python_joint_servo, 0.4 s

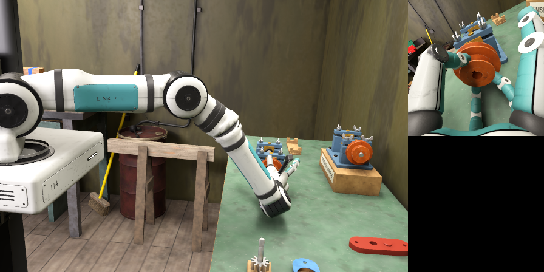R joints -26 81 62 110 74 23, 622 527 65, -1 100 -3, 19 -3 -98, 45, tips 0 -26 143, 90 -29 145, 17 28 146, -19 26 146, -94 -30 144. Torso joints 755. Base. Camera 542 -702 528, -12 95 -28, 99 13 4
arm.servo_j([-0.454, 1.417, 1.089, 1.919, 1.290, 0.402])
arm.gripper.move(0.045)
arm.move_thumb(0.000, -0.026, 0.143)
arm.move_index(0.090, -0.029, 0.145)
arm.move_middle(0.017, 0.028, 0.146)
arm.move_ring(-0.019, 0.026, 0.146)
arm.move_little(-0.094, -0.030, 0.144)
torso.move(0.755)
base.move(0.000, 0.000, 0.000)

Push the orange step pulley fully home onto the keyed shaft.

arm.servo_j([-0.453, 1.409, 1.095, 1.918, 1.293, 0.403])
arm.gripper.move(0.030)
arm.move_thumb(0.000, 0.001, 0.127)
arm.move_middle(0.000, 0.000, 0.130)
arm.move_ring(-0.001, 0.000, 0.129)
